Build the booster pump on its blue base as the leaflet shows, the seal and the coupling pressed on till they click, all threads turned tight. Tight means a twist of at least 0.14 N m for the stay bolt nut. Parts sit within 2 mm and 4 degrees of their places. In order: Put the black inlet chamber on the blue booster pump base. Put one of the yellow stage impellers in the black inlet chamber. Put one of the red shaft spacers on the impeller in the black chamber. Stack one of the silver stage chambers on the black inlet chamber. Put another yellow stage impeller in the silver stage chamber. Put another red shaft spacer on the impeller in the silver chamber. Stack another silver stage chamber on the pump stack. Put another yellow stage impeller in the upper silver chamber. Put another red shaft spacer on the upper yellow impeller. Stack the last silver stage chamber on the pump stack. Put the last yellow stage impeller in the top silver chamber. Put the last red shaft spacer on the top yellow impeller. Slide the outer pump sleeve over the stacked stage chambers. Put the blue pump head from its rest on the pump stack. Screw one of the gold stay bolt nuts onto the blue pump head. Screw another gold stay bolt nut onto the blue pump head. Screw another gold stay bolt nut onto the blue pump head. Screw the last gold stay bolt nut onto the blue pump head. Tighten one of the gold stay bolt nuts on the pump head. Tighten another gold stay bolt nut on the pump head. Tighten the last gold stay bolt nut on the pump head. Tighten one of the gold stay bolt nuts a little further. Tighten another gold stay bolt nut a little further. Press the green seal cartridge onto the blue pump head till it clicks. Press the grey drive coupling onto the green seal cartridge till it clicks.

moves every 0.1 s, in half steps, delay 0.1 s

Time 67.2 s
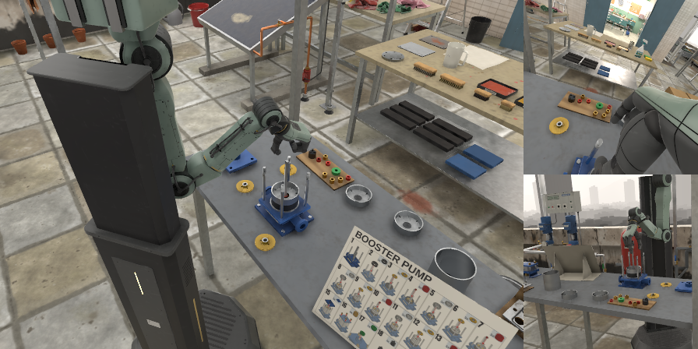C541 R523699520488597523593503537038t521519636i520600648m508553590r487548579e435691470

R516548593t501506495i502492484
R515556589502502498500t500507498i502492489
R514564585i502491494
R513570579t500500499i501496499
R513580569503502497500t500498500i500496500
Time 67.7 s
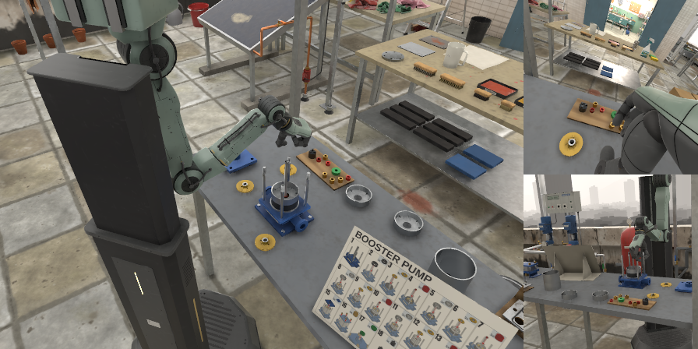C541 R527714545489597523593502536022t522528629i522585630m508553590r487548579e440691475

R510588557t500498500i500498500
R507596543502502498500t500503500
R504598530t500502499
R501584516502502498500t501505499i501495499m500500498r500500498
R501564506t500502500i500499500m500500501r500500501
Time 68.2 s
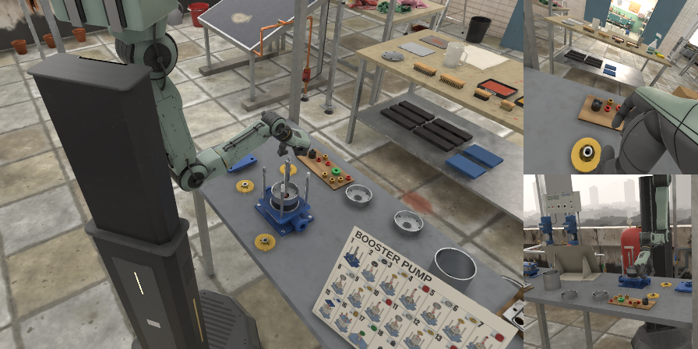C541 R529738558489597523593502535020t522529628i523583630m508553589r487548579e441690477

R500536498i500498499m500499500r500500501
R499512496i500502501m500500501
hold
hold
hold
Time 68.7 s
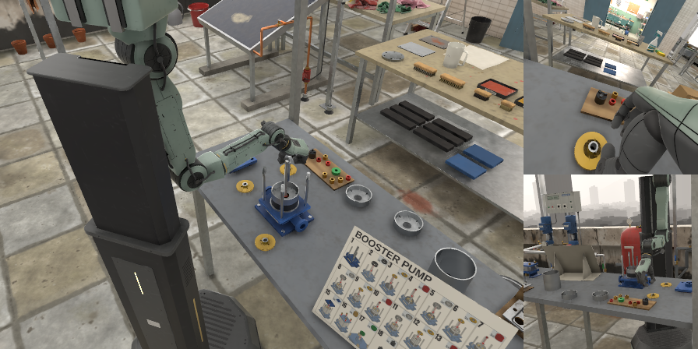C541 R530744558491597524594500535018t522530629i523582631m508552590r487549580e440690477

hold
R495528513
R489556525500500498500
R490562522
R493554514
R497538507
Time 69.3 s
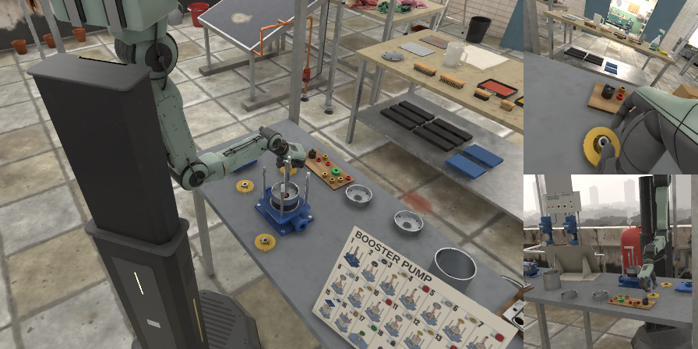C541 R528756562491597524594500535018t522530629i523582631m508552590r487549580e442690478

R500524500
R500512498
hold
R498504500
Rt500501501i500498500
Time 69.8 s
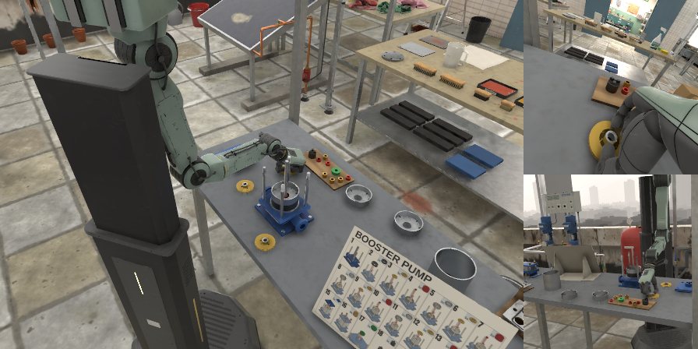C541 R528760563492597524594499535018t522530628i523582630m508552590r487549580e442690479

Rt500505500i500495500
hold
Ri500495500
Ri501495500
Ri501495500
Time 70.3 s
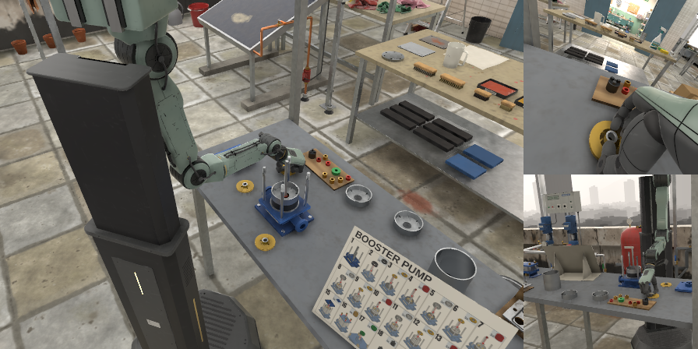C541 R528760563491597524594500535010t522535628i524575630m508552590r487549580e442690479

Rt500497500i501495500
Rt500496501i500495500
Rt500502500i500498499r500500499
Rt501509498i501495497m500500497r500500497
Rt501515495i502492494m500500496r500500496
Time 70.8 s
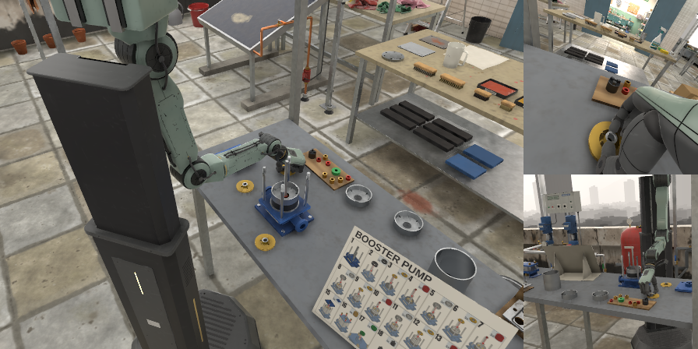C541 R528760563491597524594500535007t523536628i524571630m508553589r487549579e442690479

Rt501513495i502489494
Rt501514495i502487494m500500496r500500497
Rt501513495m500500496r500500497
Rm500500496r500500497
Rm500500496r500501497
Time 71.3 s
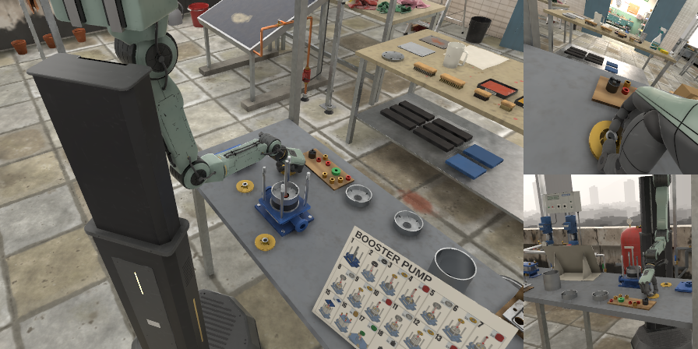C541 R528760563492597524594499535006t523537628i524571631m508553582r487549574e442690479

Rm500500496r500501497
R500498498
R500472498m500500497r500501497
R500440498t500511495i502489494m500501497r500501497
R499412494t500510496i502490495
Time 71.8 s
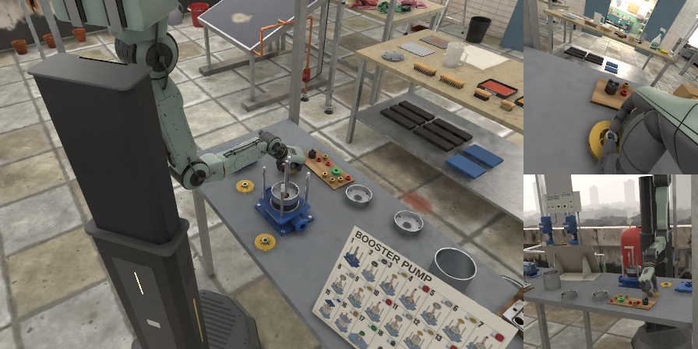C541 R528753563492597524594499535006t523537628i524571631m508553577r486550569e441690478

R497400484t501508497i502491495m500501498r500501498
R496398472500498500500t501509496i502490494r500501499
R496402460t501511496i502489494
R495406450500498502500t501512495i502487493
R493412440t501513494
